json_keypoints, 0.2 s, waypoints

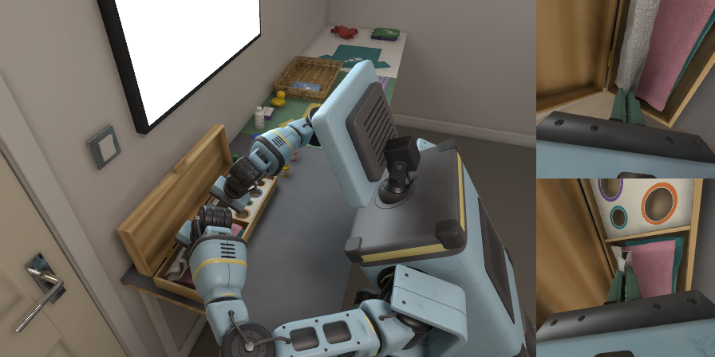R 643 24 109, 49 1 -87, -87 0 -49, 4. L 643 213 111, 50 0 -87, -87 -2 -50, 4. Base. Camera 205 697 899, 28 -71 -64, -93 -36 -2
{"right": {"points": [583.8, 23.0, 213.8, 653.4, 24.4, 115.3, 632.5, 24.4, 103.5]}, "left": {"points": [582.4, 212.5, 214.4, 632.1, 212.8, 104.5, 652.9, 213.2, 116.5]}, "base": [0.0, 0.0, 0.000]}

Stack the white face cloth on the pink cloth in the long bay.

{"right": {"points": [570.8, 24.0, 202.8, 637.1, 24.5, 102.3, 619.6, 24.5, 92.7]}, "left": {"points": [569.0, 212.1, 203.1, 619.2, 212.8, 93.7, 636.6, 213.1, 103.5]}}
